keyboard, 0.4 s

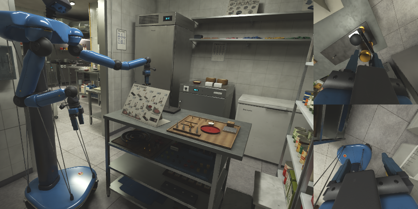R -487 465 1095, 15 99 0, 5 -1 -100, 94. L -91 273 1857, 1 100 0, -30 1 95, 42. Base. Camera 1383, 1 26 96, 100 -5 0

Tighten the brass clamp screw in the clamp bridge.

L> a1 f1 s1 e6 x17
